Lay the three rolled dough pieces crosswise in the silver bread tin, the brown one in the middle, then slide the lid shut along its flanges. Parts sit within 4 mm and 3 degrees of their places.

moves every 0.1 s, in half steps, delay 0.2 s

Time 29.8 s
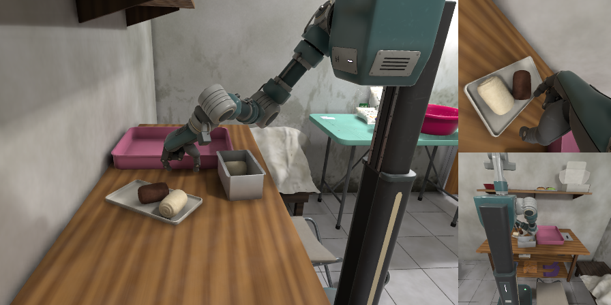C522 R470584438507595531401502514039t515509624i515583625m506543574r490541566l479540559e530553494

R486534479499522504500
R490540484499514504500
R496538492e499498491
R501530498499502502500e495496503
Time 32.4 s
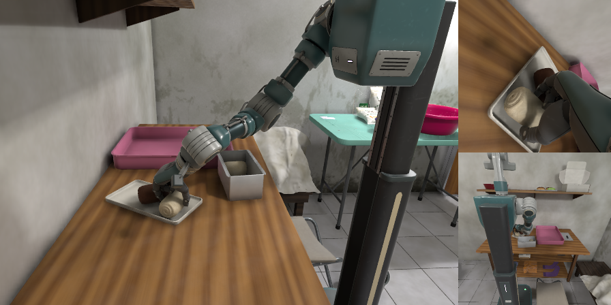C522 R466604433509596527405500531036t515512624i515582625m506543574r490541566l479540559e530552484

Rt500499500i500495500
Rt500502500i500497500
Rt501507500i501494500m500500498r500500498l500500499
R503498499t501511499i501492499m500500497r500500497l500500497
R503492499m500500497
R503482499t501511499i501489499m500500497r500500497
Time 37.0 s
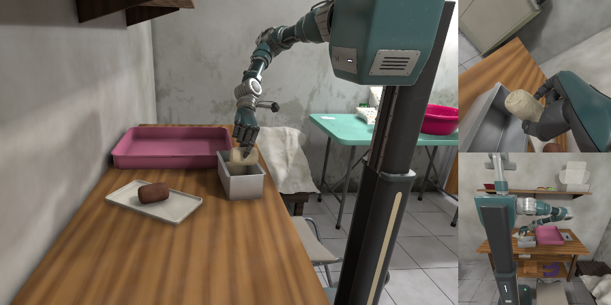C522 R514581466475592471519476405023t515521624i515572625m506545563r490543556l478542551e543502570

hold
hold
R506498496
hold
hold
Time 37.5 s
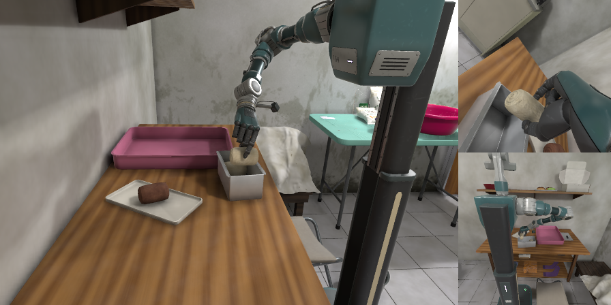C522 R514581466475593471519476405023t515521624i515572625m506545563r490543556l478542551e543502570

R504498495
hold
hold
R501504496501500498500
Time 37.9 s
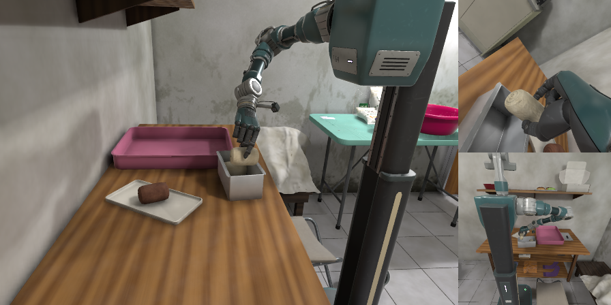C522 R514581465475593471519476405023t515521624i515572625m506545563r490543556l478542551e543503570

R499514496501500496500
R499530496502500494500
R499544497502500494500
R501556498
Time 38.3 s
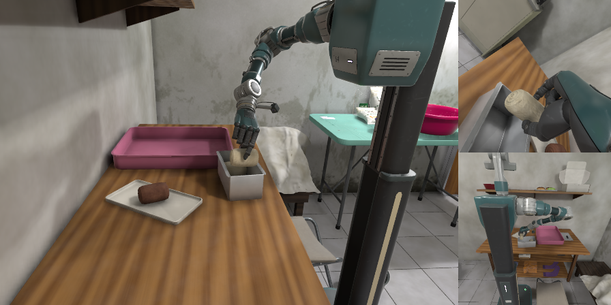C522 R514583465477593472519476405023t515521624i515572625m506545563r490543556l478542551e541504569

R503562499
R505560497
R503552497
R503540499
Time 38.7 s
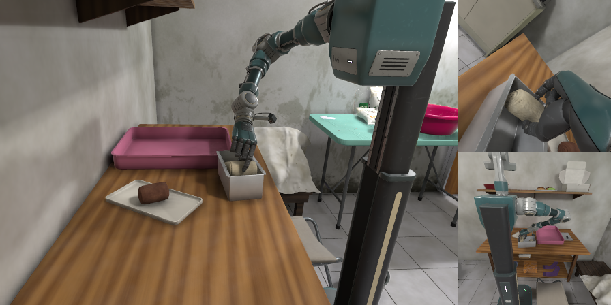C522 R513595465479594472518476405023t515521624i515572625m506545563r490543556l478542551e540512566

R503528499
R503516499
R501508496
R503504497
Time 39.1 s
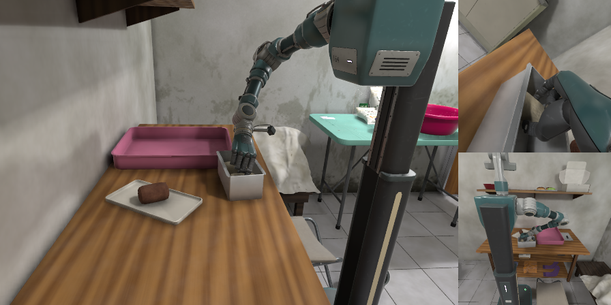C522 R514604465479594472518476405023t515521624i515572625m506545563r490543556l478542551e541517564

hold
hold
hold
Rt499509498
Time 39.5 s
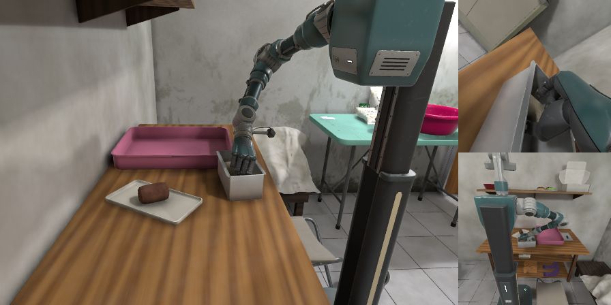C522 R514605465479594472518476405023t515521624i515572625m506545563r490543556l478542551e542518564

hold
R501496498
hold
hold
hold
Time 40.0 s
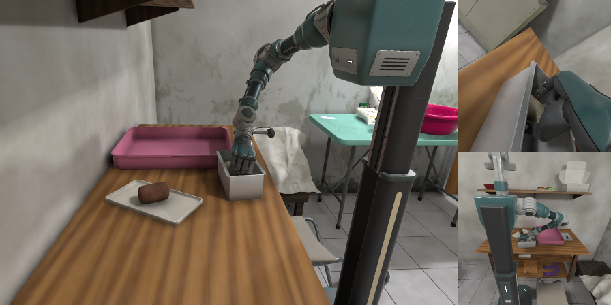C522 R513604465479594472518476405023t514521624i515572625m506545563r490543556l478542551e542518564

R503500499t500505499i501496499
Rt501500500i500500501
Rt500499500i500501500
Rt500498500i500501500
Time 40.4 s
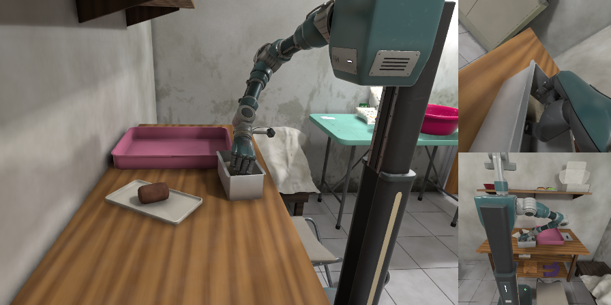C522 R513605466479594472518476405024t514520624i515573625m506545563r490543556l478542551e542518564

R501498496t500498500i500502499
Rt500498500i500502500
Rt501492500i500509500m500499504r500500503l500498502
Rm500500506r500499504l501497503
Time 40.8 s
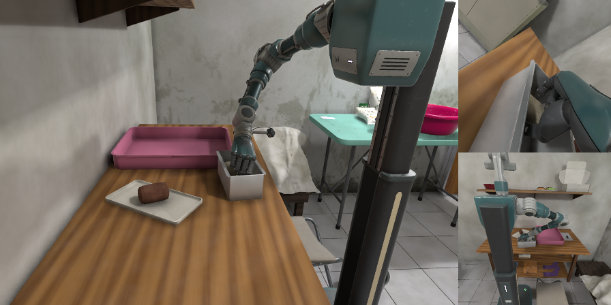C522 R513605465479594472518476405028t514517624i515575625m506545563r490543556l478542551e542518564

Rm500500506r500498507l501498505
Ri500502500m500500506
Rm500499505r500501503l500500503
Ri500501500r500500502
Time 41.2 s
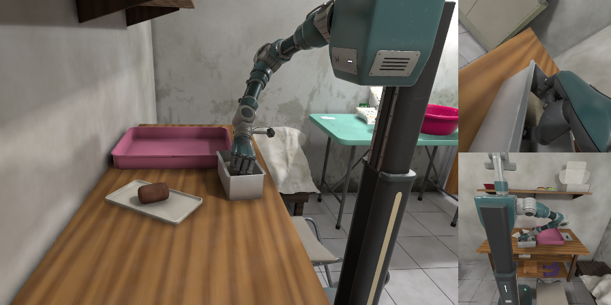C522 R513604465479594472518476405039t515510624i515583625m506544570r490541562l479539556e542518564

R503498497i500501500m500500502r500500502l500500502
R503494497i500502500
R503486497l501500502
R503474497r500499501e496478507
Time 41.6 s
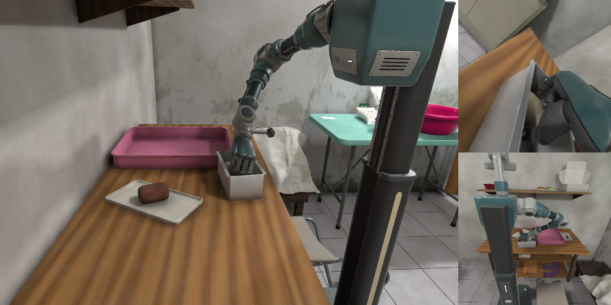C522 R513604465479594472518476405039t515510624i515583625m506543574r490541565l478539558e542518564

R503458497e492466510
R501440496e495456515
R496430494e496456513
R484426492502498501500i500499500e491458508
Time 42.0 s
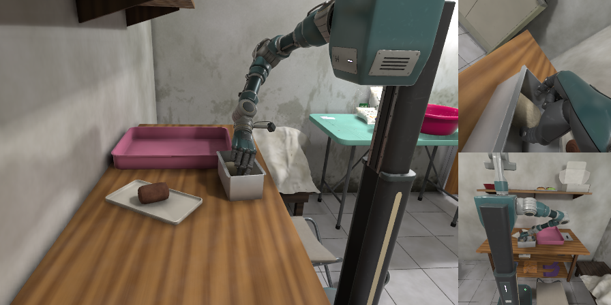C522 R513596465479594472518476405040t515510624i515585625m506544574r490540566l479539559e540511566

R465436486504494501500
R442452479506492502500
R420466474507490504500
R404476470511488506500
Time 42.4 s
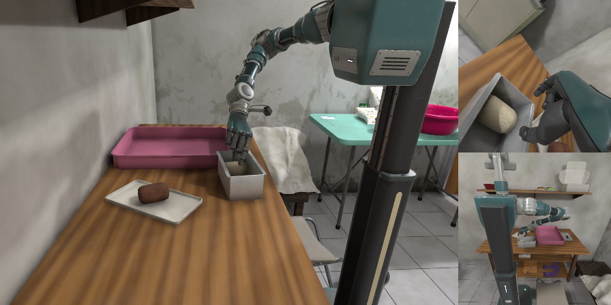C522 R506583463479594474522478405039t515510624i515584625m506544574r490540566l479539559e536505566

R399482469511488506500e437502449
R397488468511488506500e435502443
R397496468510486508500e439508437
R396504470510486508500e442514432
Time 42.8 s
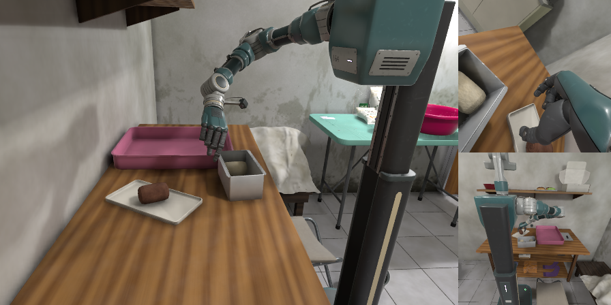C522 R485579457478595478530486406039t515510624i515584625m506544574r490540566l479539559e523505555

R396510470510488508500e445518425
R396514470510488508500e445516417
R406520471511488506500
R420530475509490505500
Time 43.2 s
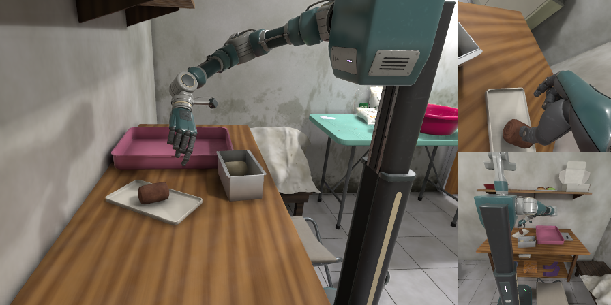C522 R463581451475595483540494409039t515510624i515584625m506544574r490540566l479539559e511508540

R441540482507494504500
R463544490505496504500
R483540494
R494532498
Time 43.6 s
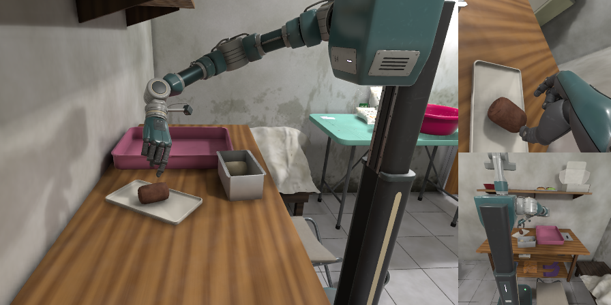C522 R449589447474596486545499411039t515510624i515584625m506544574r490540566l479539559e506514525

R500520500
R503508499499500502500
hold
hold
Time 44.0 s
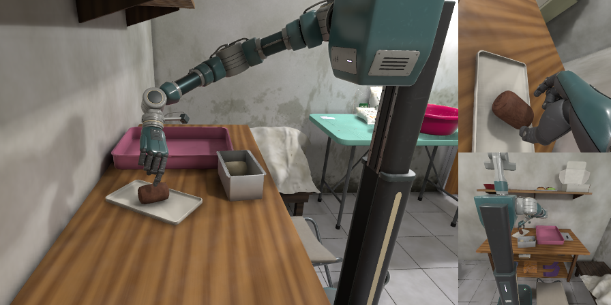C522 R448593447474596486546500411039t515510624i515584625m506544574r490540566l479539559e506517522

R503504497t500497500i500502500
R503510497
R503520497t500498500i500502500
R503528499e501512485
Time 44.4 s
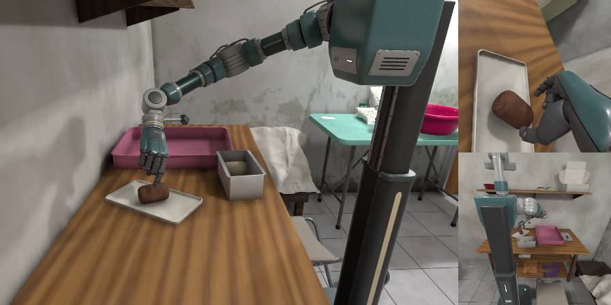C522 R448594447473595486546500411042t515508624i515585625m506544574r490540566l479539559e506517522

R503534499e502514482
R503532499
R503524499
R503516499
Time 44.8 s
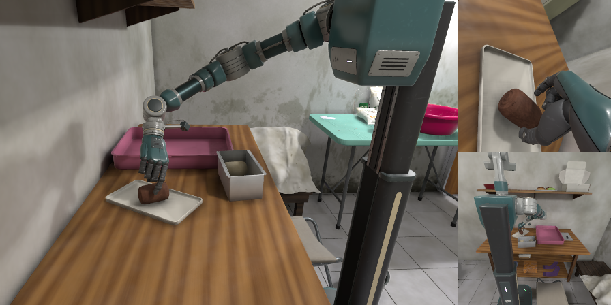C522 R448601447474595486546500411043t515507624i515586625m506544574r490540566l479539559e506520518

hold
hold
R503498499
hold
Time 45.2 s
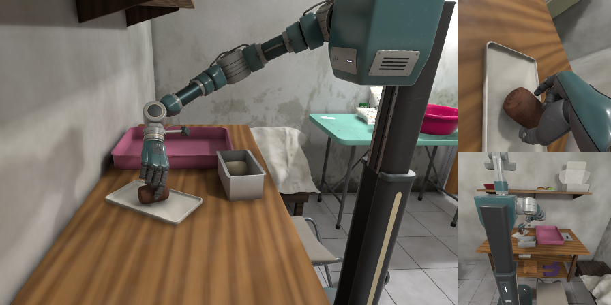C522 R448603447473595486546500411043t515507624i515586625m506544574r490540566l479539559e507522517

hold
hold
Rt500506500i500494500
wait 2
Rt500504500i500495500
Ri500495500
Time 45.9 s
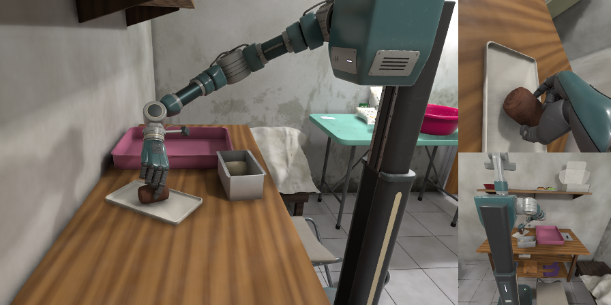C522 R448603447473595486546500411034t515513624i515580625m506544574r490540566l479539559e507522517

Rt500499500i500499500
Rt501504500i501496500m500500499l500500499
Rt501509499i501491499m500500497r500500497l500500498
R503494499i501490499l501500497
R503486499t501510499i501489499m500500497r500500497
R503470499t500510499i501489499m500500497r500500497l501501497
R503448499t500511499m500500497
